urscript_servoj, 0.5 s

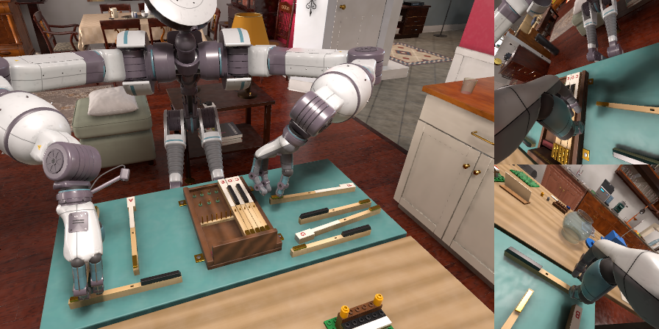R joints 139 46 -111 93 65 -52 50, 909 -238 67, 7 -8 -99, 99 12 6, 21, tips 22 38 154, 30 79 155, 5 78 155. L joints 135 54 -98 102 123 -77 -96, 696 202 95, 27 -4 -96, 69 71 16, 20, tips 21 -37 153, 30 -78 155, 6 -78 154. Torso joints 287. Base. Camera 1414 -12 651, -83 16 -54, 18 98 1
servoj([2.4277, 0.8061, -1.9289, 1.6221, 1.1288, -0.9116, 0.8812]) # right
rq_move(211) # right
set_thumb([0.022, 0.038, 0.154]) # right
set_index([0.030, 0.079, 0.155]) # right
set_middle([0.005, 0.078, 0.155]) # right
servoj([2.3605, 0.9400, -1.7102, 1.7726, 2.1515, -1.3491, -1.6688]) # left
rq_move(211) # left
set_thumb([0.021, -0.037, 0.153]) # left
set_index([0.030, -0.078, 0.155]) # left
set_middle([0.006, -0.078, 0.154]) # left
set_torso([0.287])
set_base([0.000, 0.000, 0.0000])

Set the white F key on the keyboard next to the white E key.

set_thumb([0.021, 0.038, 0.154]) # right
set_middle([0.005, 0.079, 0.155]) # right
servoj([2.3329, 0.8859, -1.7355, 1.6693, 2.2244, -1.7399, -2.0652]) # left
set_base([0.000, 0.000, 0.0001])
